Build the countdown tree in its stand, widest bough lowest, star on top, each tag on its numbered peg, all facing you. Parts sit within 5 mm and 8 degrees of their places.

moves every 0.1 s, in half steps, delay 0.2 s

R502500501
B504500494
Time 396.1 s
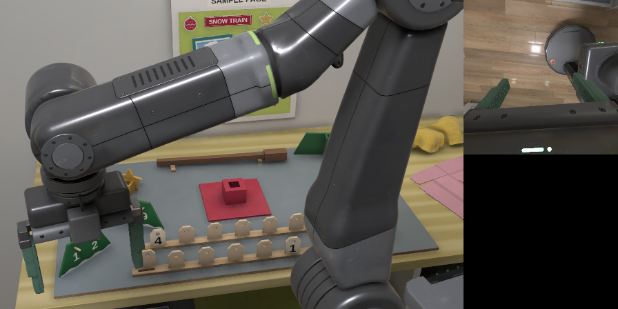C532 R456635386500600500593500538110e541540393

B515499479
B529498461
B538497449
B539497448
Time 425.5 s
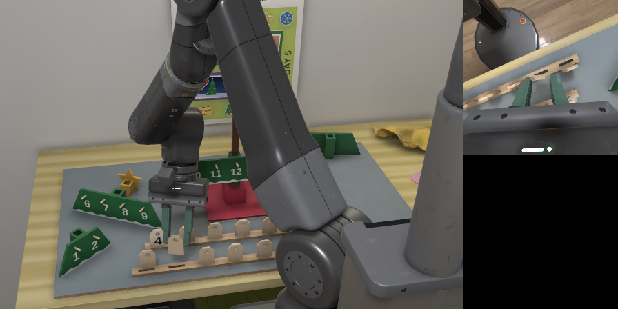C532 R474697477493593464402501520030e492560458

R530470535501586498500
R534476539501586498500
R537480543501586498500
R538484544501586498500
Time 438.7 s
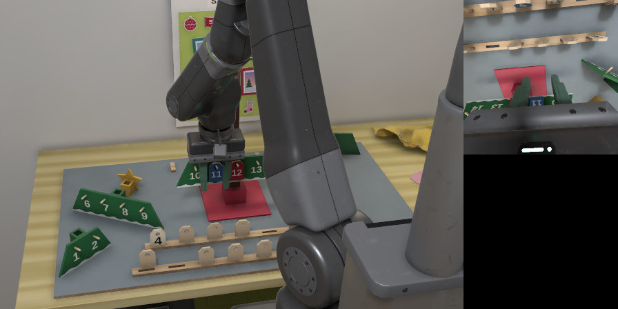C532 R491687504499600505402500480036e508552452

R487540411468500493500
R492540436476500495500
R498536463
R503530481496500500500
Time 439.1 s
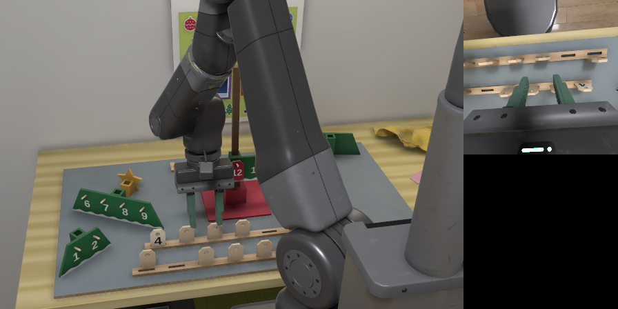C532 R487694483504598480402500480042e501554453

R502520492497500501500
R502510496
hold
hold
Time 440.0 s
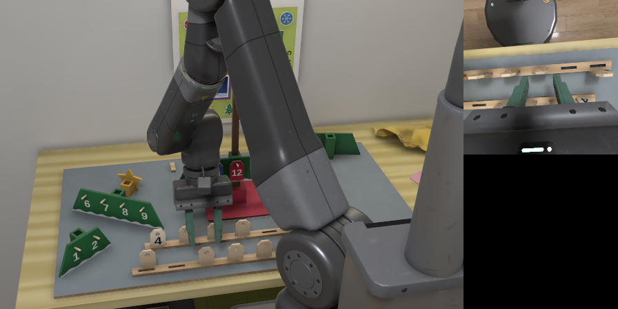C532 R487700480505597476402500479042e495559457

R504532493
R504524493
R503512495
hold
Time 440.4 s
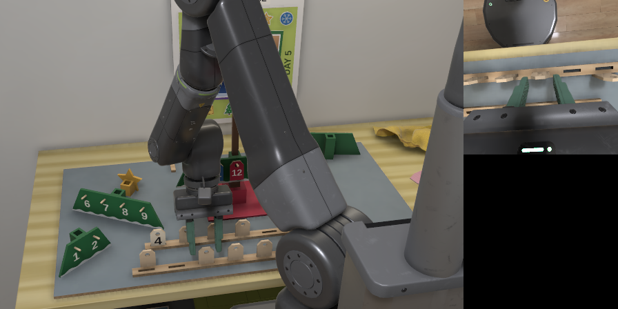C532 R488706478505597476402500480042e492562460

hold
R501500498500500500460
R501500498500500500460
R501500498500500500460
hold
R503500499500500500467
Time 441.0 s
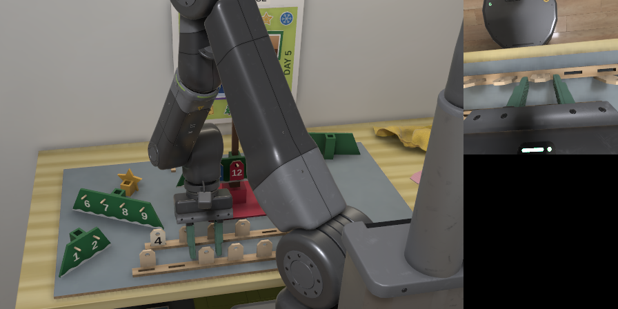C532 R488707478505597476402500480042e491563461

hold
hold
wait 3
R501486498
R500472500502506501500
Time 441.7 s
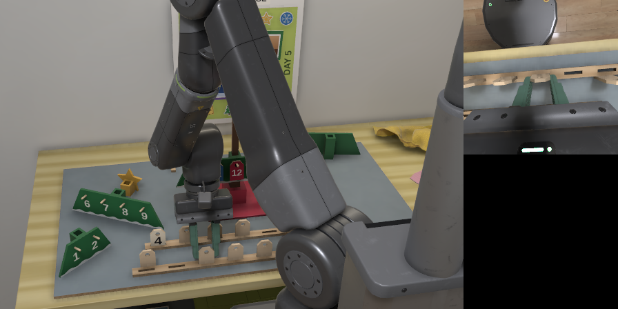C532 R488707478505597475402500480030e491563462

R502464501502526501500
R505460503500548500500
R509456509500568500500
R512454517500580500500
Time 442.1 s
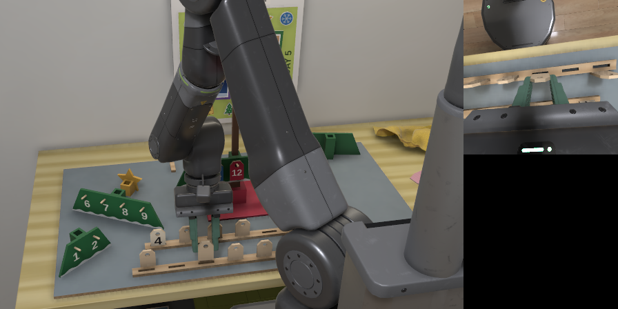C532 R488703478503597476401500488030e495560458

R519458525500586500500
R525464530500586500500
R530470535500586500500
R530476539500588500500
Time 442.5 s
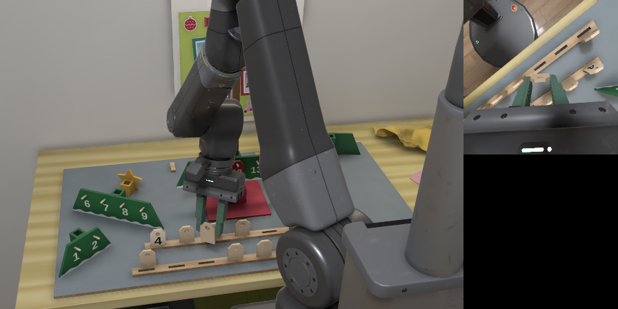C532 R490694482489597478410500544030e506553454

R533482541500588500500
R535486542501586498500
R536488545501586498500
R535492546501586498500
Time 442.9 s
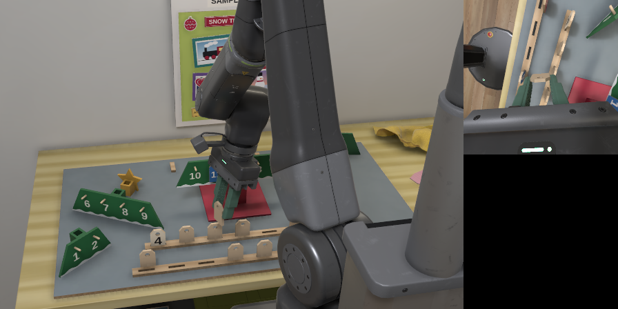C532 R496688490478597489455500589030e515550452

R538494546500588500500
R538496546500588500500
R537498547499586497500
R537500547499586497500
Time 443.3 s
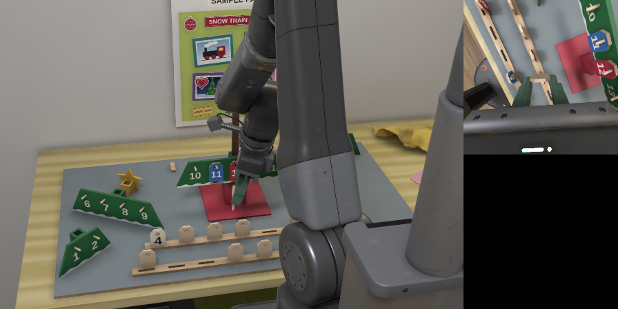C532 R504686500477597504518500598030e520549451

R533502546500584500500
R531502545500582500500
R527502545500576500500
R520500541500568500500
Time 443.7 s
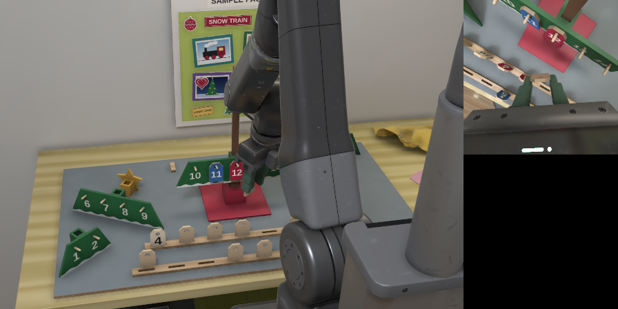C532 R512687510484597516573501568030e521549453

R512500535500550500500
R504500527501530498500
R500500518501514498500
R497500510
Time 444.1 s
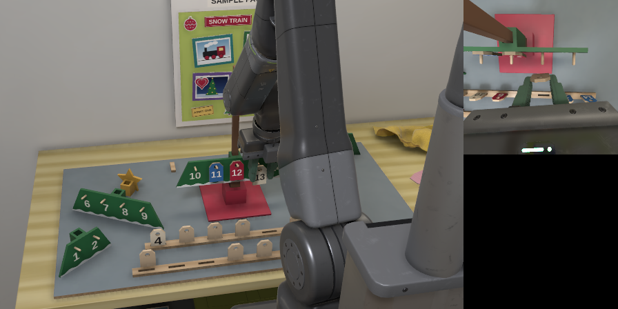C532 R516687519493598521596501526030e520551458

hold
hold
R501498498
hold
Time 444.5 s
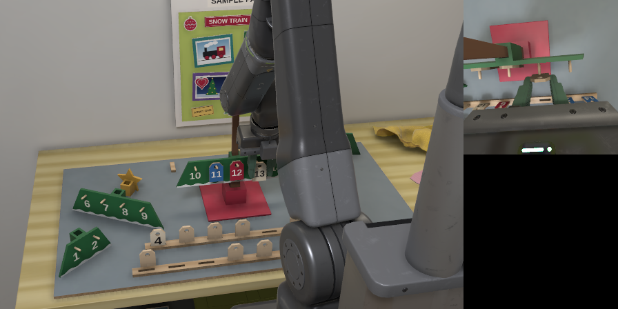C532 R516687522496598521598500520030e519552459

R500498500
R499500511499502502500
R496504522
R494506526
R496504522500500500510
R498502513500500500506
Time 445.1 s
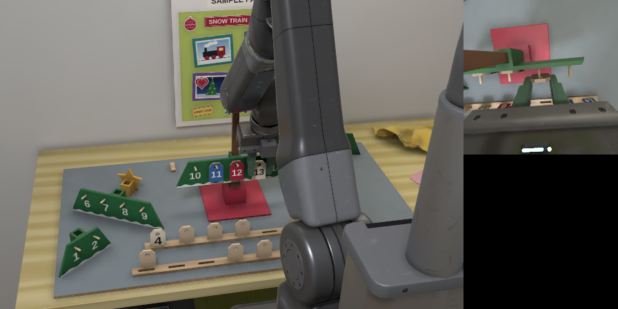C532 R516688525495598521598501519030e519553461

hold
hold
hold
hold
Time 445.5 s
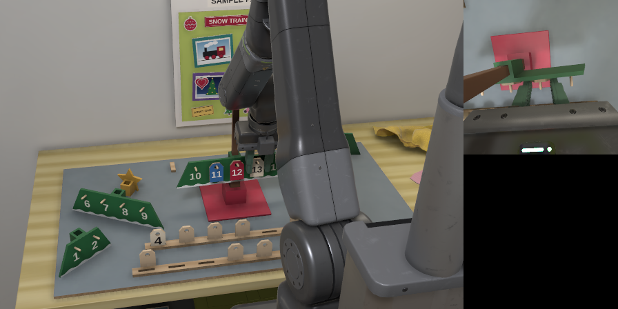C532 R515688528495598521598501519031e518555464

hold
hold
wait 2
R503488486
R503478468498500499500
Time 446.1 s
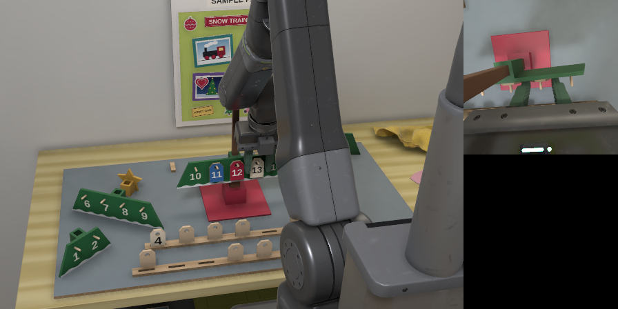C532 R515688528495598521598501519036e518555464

R494478441488500496500
R477488421478500496506
R449502414471500495500
R428514417468500493500
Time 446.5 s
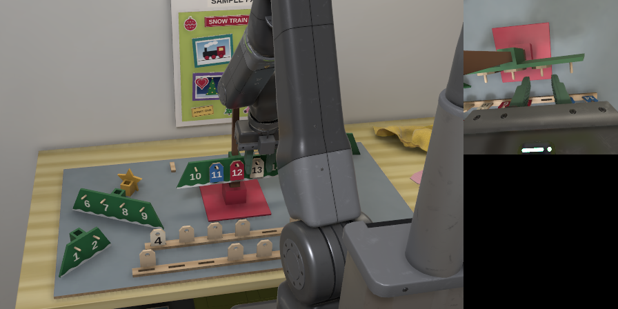C532 R515685522496598517598500519036e519552458

R411522428463498493500
R402526442463500493500
R398532458463500493500
R398536471465500494500
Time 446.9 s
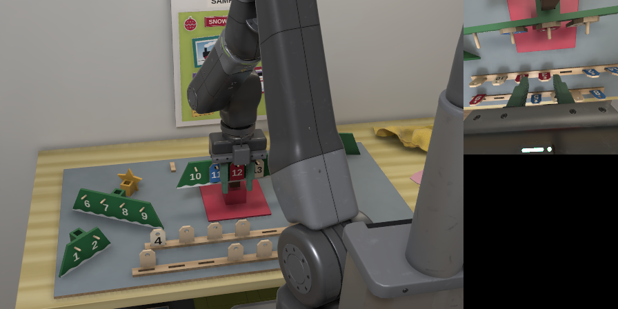C532 R500687505501600494598500520042e511553456

R417536483470500496500
R443536489479500498500
R471534490487500500500
R490532488
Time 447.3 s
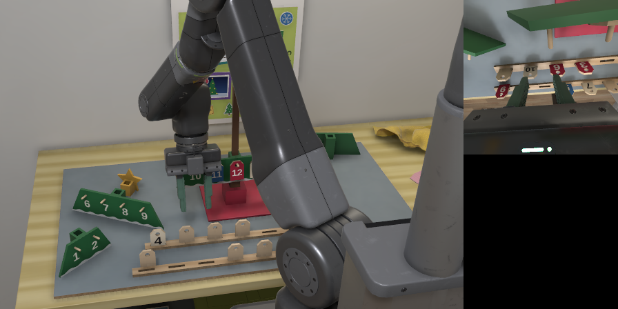C532 R480695498506595471598500520042e495563465

R499522493
R503510495500500500500
hold
R503500499
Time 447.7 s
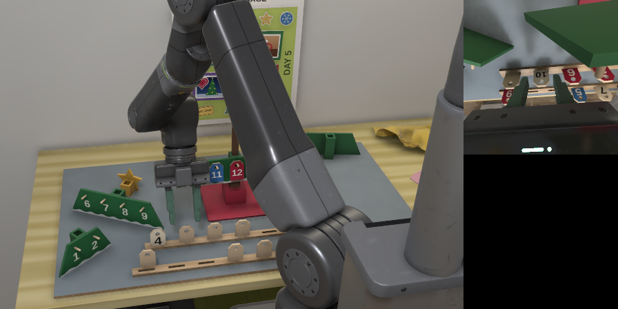C532 R476701496507593465598501520042e490569469

hold
hold
R503512495
R503524490
R504526488
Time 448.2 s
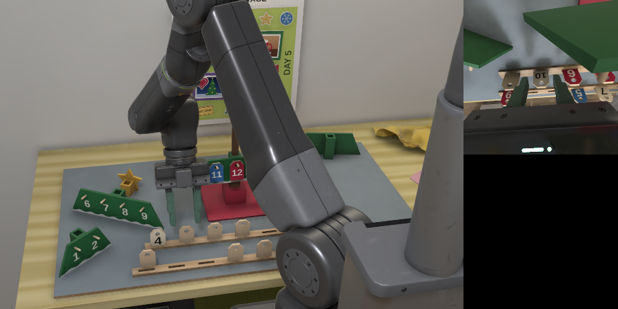C532 R476702496507593465598500520042e490569469

R503518490
R503510495
hold
hold
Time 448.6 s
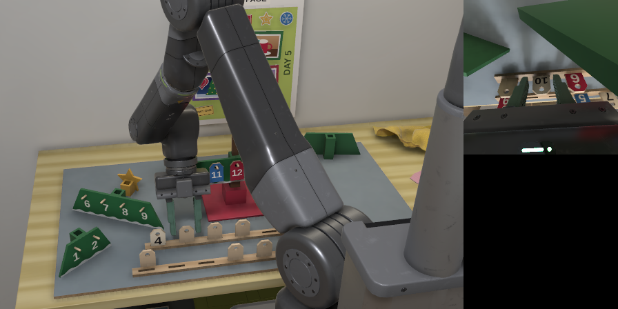C532 R476707495507593465598500520042e488571471

R504498497500500500460
R502498496500500500460
R501500498500500500460
hold
R503500499500500500469
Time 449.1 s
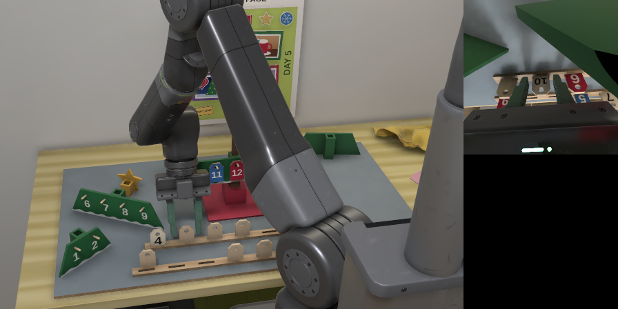C532 R477707494507593465598500520042e488572471

hold
hold
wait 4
R503486499
R503474499502496501500
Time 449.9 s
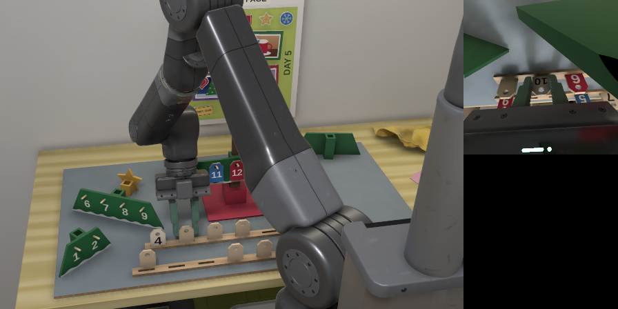C532 R476707494507593465598500520030e487572472

R504474500502476501500
R506478501500452500500
R511480505500432500500
R513480509502420501500
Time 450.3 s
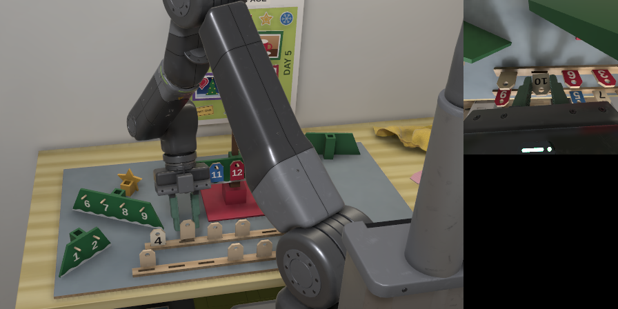C532 R477703495511594466595500532030e488569469

R514480512502414501500
R513480513502414501500
R513480515502414501500
R513480515502414501500
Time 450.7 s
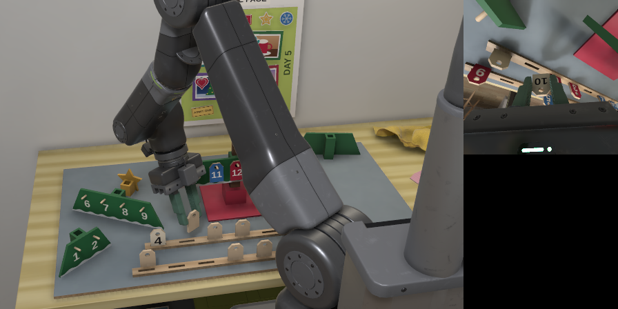C532 R479699497527594478561501580030e486567464

R512480517502412501500
R512482517502414501500
R509482518502414501500
R509482518500414500500
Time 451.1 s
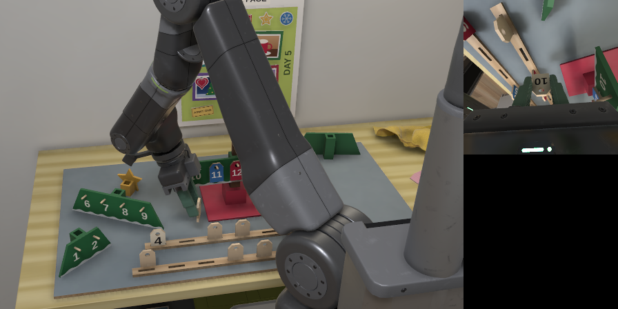C532 R482695501534594500500500600030e486564458

R507482517500414500500
R507484517502414501500
R504484518502414501500
R504484518500414500500
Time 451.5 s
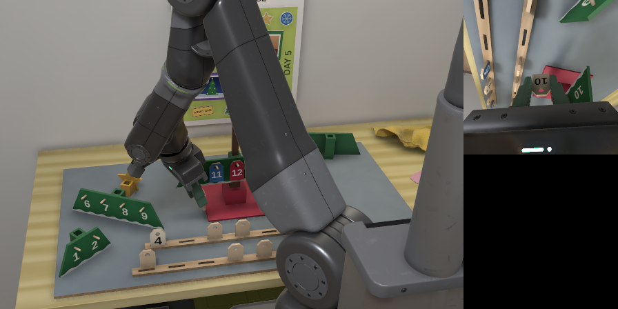C532 R483692505527594520440500580030e491559453

R503484517499414502500
R500484518499414502500
R498488517500420500500
R498490517500430500500
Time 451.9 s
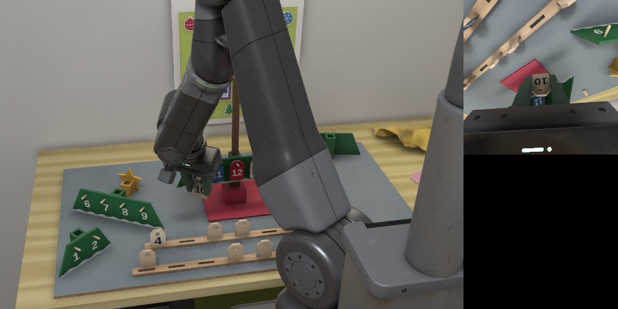C532 R483689508512594531406500535030e498554450

R498494517500448500500
R496496518502466501500
R496498513500482500500
R498498508
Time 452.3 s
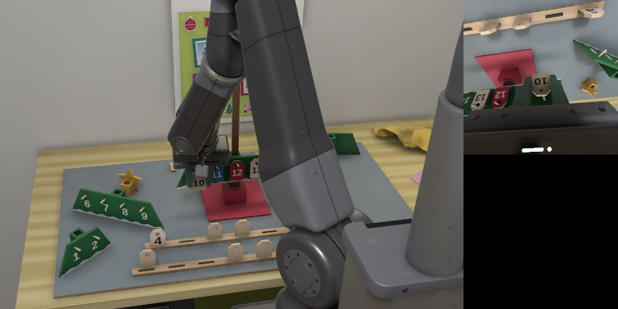C532 R483687513494594532402499482030e504553451

R501498503
hold
hold
R498502513
R496506525502500501500
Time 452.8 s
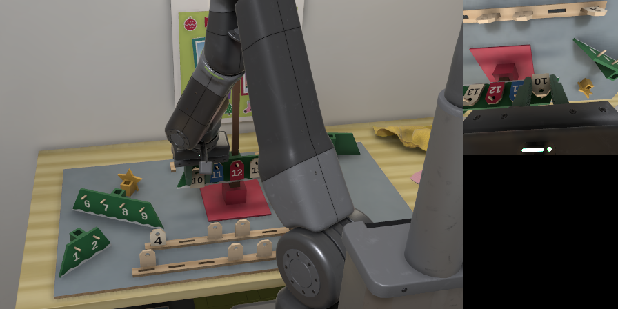C532 R482687514492594532403499477030e504553452

R496508530
R495506524500500500510
R497502514500500500506
hold
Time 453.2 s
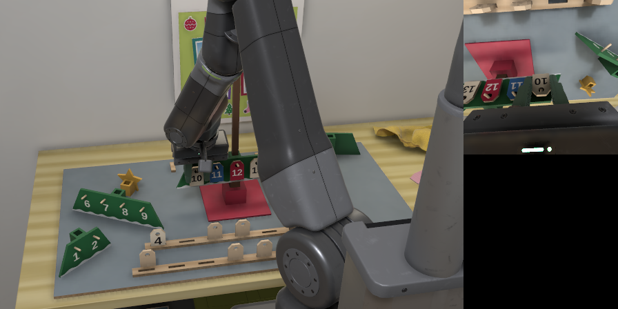C532 R481688519492594532403499477030e503555455

hold
hold
hold
hold
